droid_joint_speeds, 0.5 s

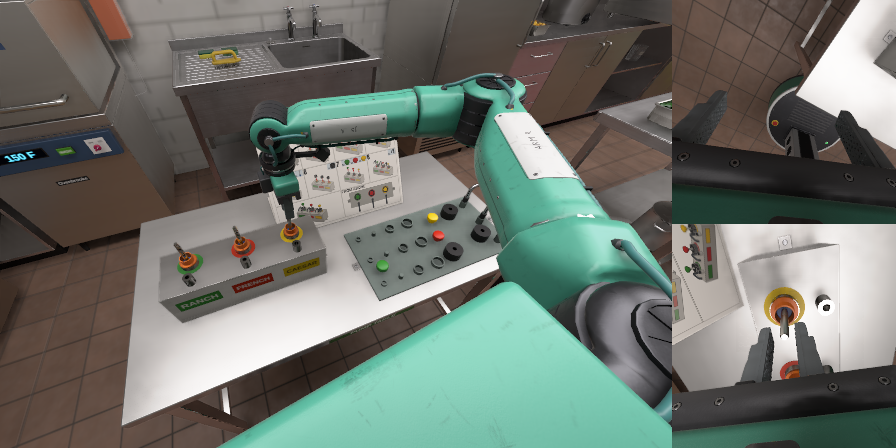R joints 93 36 -95 103 -89 86 -18, 572 -137 200, 0 -1 -100, -100 8 0, 22. L joints 95 78 -84 123 96 -98 60, 449 393 276, 0 0 -100, 26 -97 0, 110. Torso joints 669. Base. Head -27 48. Camera 125 -34 650, 59 -30 -75, -46 -89 0

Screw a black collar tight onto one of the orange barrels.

[0.03, 0.49, -0.05, 0.18, -0.02, -0.02, -0.72, 0.73, 0.01, 0.00, 0.01, -0.01, 0.01, -0.02, 0.00, 0.00, -0.009, 0.000, 0.000, 0.000, 0.00, 0.00]
